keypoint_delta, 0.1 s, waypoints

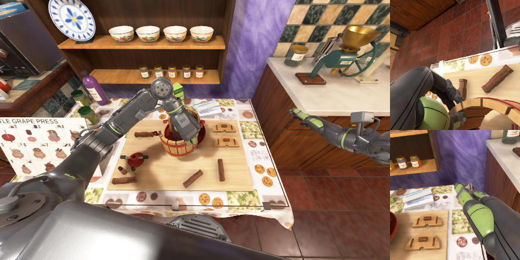R 330 389 298, -64 74 22, 32 -1 95, 28, tips 55 104 74, 26 141 100, 5 154 102, -18 145 97, -40 123 85. L -28 451 311, 12 97 20, -59 -9 80, 6, tips 15 -35 125, 23 -57 126, 5 -56 124, -10 -43 56, -22 -42 51. Base. Camera 674, 0 78 63, 100 0 0

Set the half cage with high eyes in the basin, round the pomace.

R500500500500499500500499500i500503496m500500500r500499501l500500500 L500505516511501493500500501t502475490i497514494m500507497r500500499l501501501 B500500500
